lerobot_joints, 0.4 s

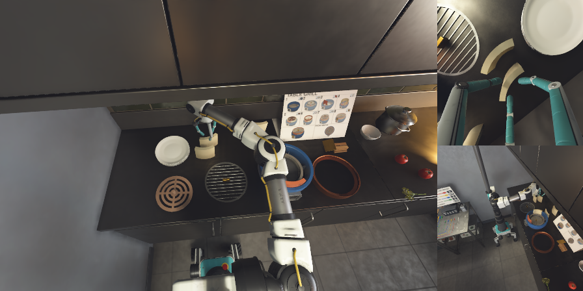R joints 101 8 -92 59 98 -94 37, 719 -14 1018, 0 0 -100, 97 25 0, 45, tips 0 -29 199, 25 14 199, -25 14 199. Torso joints 339. Base. Head -6 56. Camera 89 -11 1853, 55 -5 -83, -10 -100 0
{"j1.pos": 101.4, "j2.pos": 8.2, "j3.pos": -92.4, "j4.pos": 59.4, "j5.pos": 97.6, "j6.pos": -93.5, "j7.pos": 36.7, "grip.pos": 26, "thumb_x.pos": 0.0, "thumb_y.pos": -29.1, "thumb_z.pos": 199.2, "index_x.pos": 24.6, "index_y.pos": 14.3, "index_z.pos": 199.4, "middle_x.pos": -25.0, "middle_y.pos": 14.2, "middle_z.pos": 199.2, "t1.pos": 339.4, "forward.pos": 0.0, "left.pos": 0.0, "turn_left.pos": 0.0, "pan.pos": -5.7, "tilt.pos": 56.1}

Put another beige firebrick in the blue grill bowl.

{"j1.pos": 99.2, "j2.pos": 8.7, "j3.pos": -92.8, "j4.pos": 60.4, "j5.pos": 96.2, "j6.pos": -91.7, "j7.pos": 37.6, "grip.pos": 25, "thumb_x.pos": 0.0, "thumb_y.pos": -28.8, "thumb_z.pos": 199.2, "index_x.pos": 24.3, "index_y.pos": 13.7, "index_z.pos": 199.5, "middle_x.pos": -24.4, "middle_y.pos": 14.4, "middle_z.pos": 199.3, "t1.pos": 339.4, "forward.pos": 0.0, "left.pos": -0.2, "turn_left.pos": 0.0, "pan.pos": -5.6, "tilt.pos": 56.0}
